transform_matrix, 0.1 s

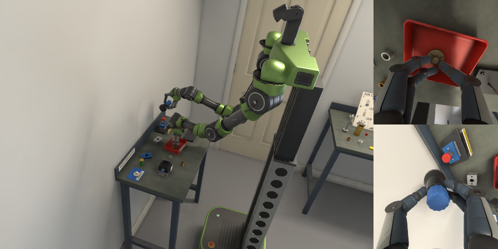R 676 -268 1102, 56 -5 -83, -71 50 -50, 29, tips 0 -23 144, 12 23 146, -12 21 145. L 542 -122 902, 1 7 -100, -6 -100 -7, 8, tips 0 15 144, 12 -17 146, -12 -3 143. Base. Camera 173 1297 2094, 18 -80 -57, -96 -27 9
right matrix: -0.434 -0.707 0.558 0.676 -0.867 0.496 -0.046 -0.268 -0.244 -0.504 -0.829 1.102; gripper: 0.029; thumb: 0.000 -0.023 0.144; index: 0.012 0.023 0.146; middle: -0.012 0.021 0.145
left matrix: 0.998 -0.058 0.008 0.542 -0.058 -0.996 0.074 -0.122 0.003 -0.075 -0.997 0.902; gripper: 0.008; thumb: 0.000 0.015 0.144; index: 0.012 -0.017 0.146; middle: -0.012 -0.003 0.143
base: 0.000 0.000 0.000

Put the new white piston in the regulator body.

right matrix: -0.434 -0.707 0.558 0.676 -0.867 0.496 -0.047 -0.268 -0.244 -0.504 -0.828 1.103; gripper: 0.014; thumb: 0.000 0.007 0.132; index: 0.012 -0.006 0.133; middle: -0.012 -0.006 0.134
left matrix: 1.000 -0.023 0.004 0.545 -0.023 -0.997 0.076 -0.113 0.002 -0.076 -0.997 0.949; gripper: 0.017; thumb: 0.000 0.018 0.145; index: 0.012 -0.017 0.147; middle: -0.012 -0.015 0.146
